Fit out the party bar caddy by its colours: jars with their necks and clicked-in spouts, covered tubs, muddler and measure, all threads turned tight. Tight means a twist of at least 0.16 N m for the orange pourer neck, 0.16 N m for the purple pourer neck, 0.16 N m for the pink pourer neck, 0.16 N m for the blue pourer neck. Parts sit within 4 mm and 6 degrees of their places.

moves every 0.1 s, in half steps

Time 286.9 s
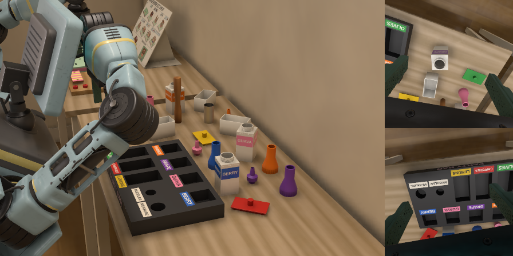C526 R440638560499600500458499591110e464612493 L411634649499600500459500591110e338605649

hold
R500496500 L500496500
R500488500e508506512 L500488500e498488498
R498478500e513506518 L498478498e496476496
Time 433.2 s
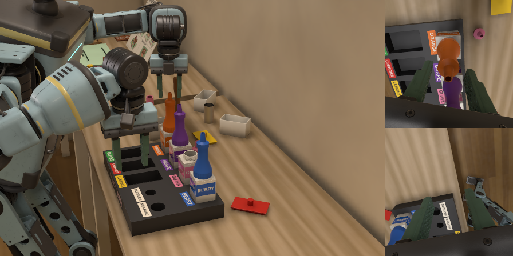C526 R465641491500600500405500468045e400610456 L479652624500600500600500501046e469612699

L485426552500464500500
L476464589502444500500e454476579
L473506611502432500500e437498600
L473530615500428500500e423514604
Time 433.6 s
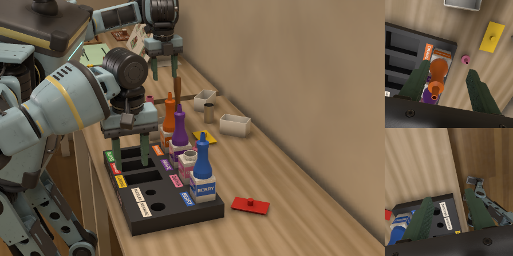C526 R464641491500600501405500468045e400610456 L474647644501600500590499543052e460606714

L471544613500428502500e413524598
L471544611502430500500e403522593
L471546611502430500500e392518585
L471546611500430500500
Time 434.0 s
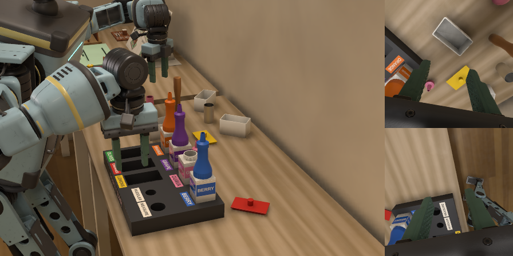C526 R464641491500600501405500468045e400610456 L468657668500600500555500583052e439611735

L471544613500430500500
L471544613502430500500
L471544611502430500500
L471546611500430500500
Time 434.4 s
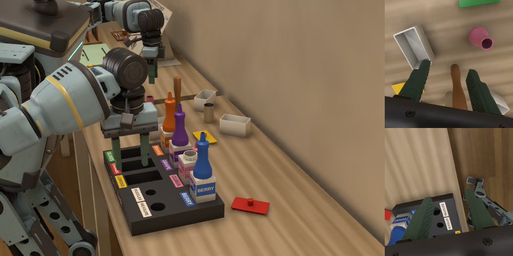C526 R464641491500600501405500468045e400610456 L461666692500600500505500600052e411613746

L473556605500430500500
L475566591502434500500
L482564565502450500500
L491554532502470500500
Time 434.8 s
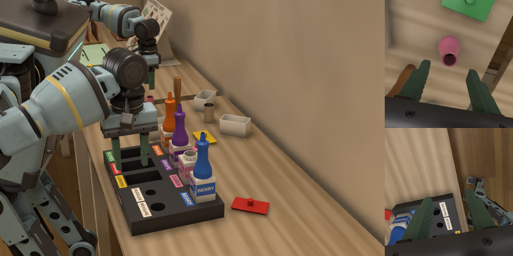C526 R464641491500600500405500468045e400610456 L457679709499600500462499593052e393611748

L498534510500486500500
L500514502
hold
hold
L502502498
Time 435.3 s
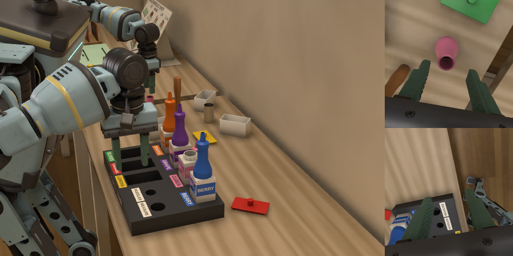C526 R464641491500600500405500468045e400610456 L456683709499600500459500591052e392611748

L502516496
L502532494
L502550496
L502560498
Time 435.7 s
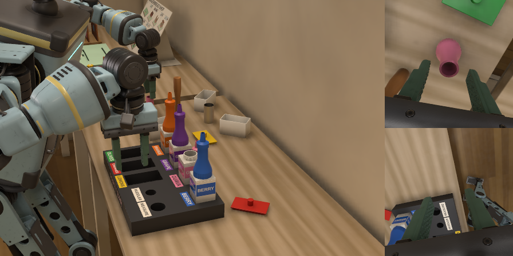C526 R464641491500600500405500468045e400610456 L457689708499600500459500591052e395612748

L500552500500500498500
L500534500
L498518500
hold
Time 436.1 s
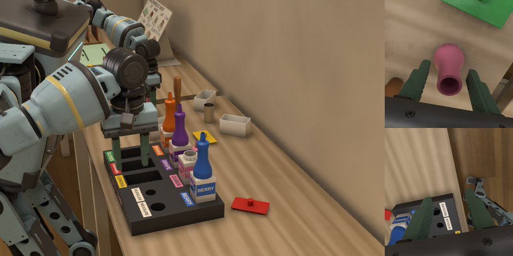C526 R464641491500600500405500468045e400610456 L457697708500600500459500591052e398613748

hold
L500500500500500500471
hold
hold
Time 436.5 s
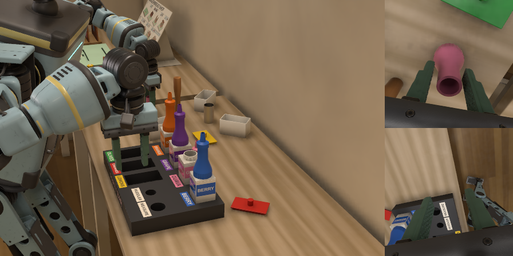C526 R464641491500600500405500468045e400610456 L457698708500600500459500591033e398613748

hold
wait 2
L500498500500500500494
hold
hold
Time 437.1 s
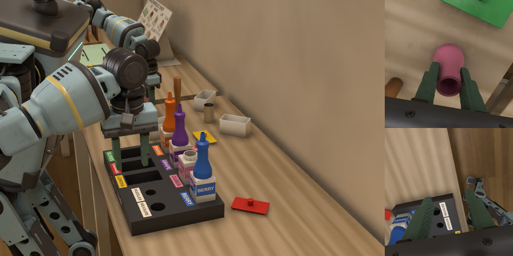C526 R464641491500600500405500468045e400610456 L457697708500600500459500591028e398613748

hold
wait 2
L500480498
L502456492
L509428474500498500500
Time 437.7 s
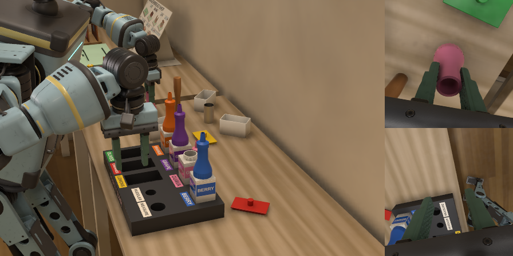C526 R464641491500600500405500468045e400610456 L457691707500600500459500591028e396613748

L515410452500494500500
L520412427500490500500
L526420411500486502500
L529426401500484502500e602508483
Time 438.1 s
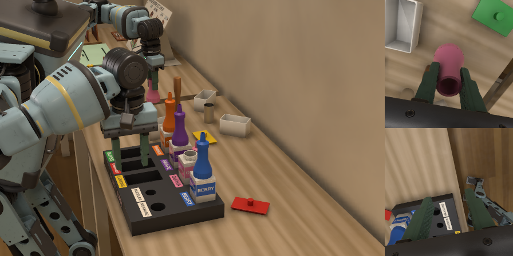C526 R464641491500600500405500468045e400610456 L462672691500600501451499587028e406614747

L531428397500484500500e611496473
L529430397500484500500e615488463
L527432397498484500500e613484453
L529432397498484500500e612478439
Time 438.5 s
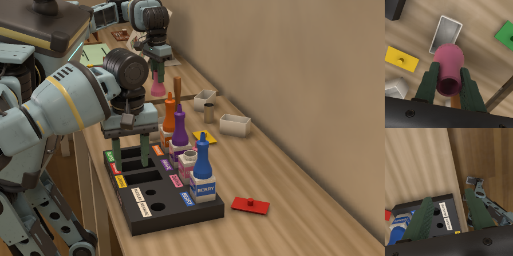C526 R464641491500600500405500468045e400610456 L468657669500600501441500581028e431612739

L529428397498482500500e606470429
L529432397500484500500e598464423
L529434397500484500500
L527436397500484500500
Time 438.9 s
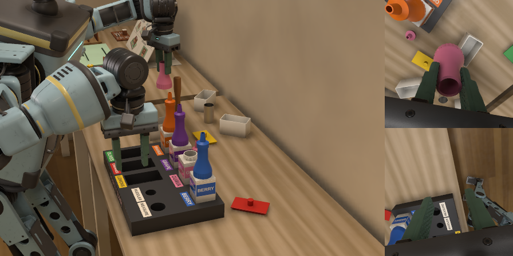C526 R465641491500600500405500468045e400610456 L475642647499600501431499573028e454604722

L527438395498484498500
L529452389498484498500e557452398
L533468385498484500500e543438397
L535482383500484500500
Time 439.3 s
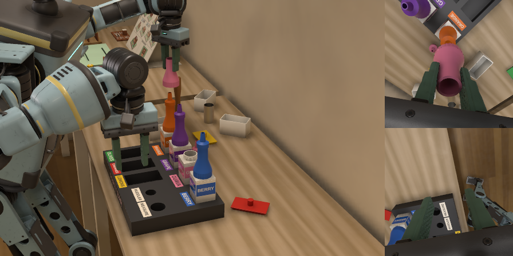C526 R464641491500600500405500468045e400610456 L480633626499600501424499565028e467593699

L535496381500484498500
L533506381498484498500
L535510381498484498500
L535516381498486498500
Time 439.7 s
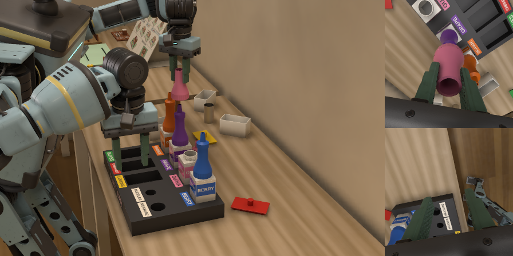C526 R465641491500600500405500468045e400610456 L489633596500600501416499554028e473590674

L533528385500486498500e503504384
L529552397500484500500
L526576415498484498500
L519600449498484498500
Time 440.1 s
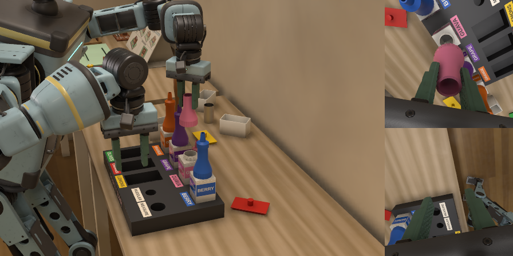C526 R464641491500600500405500468045e400610456 L494643577499600501410499544028e473595650

L509608482498486498500
L504590500500490500500
L502560504500496500500
L500530502
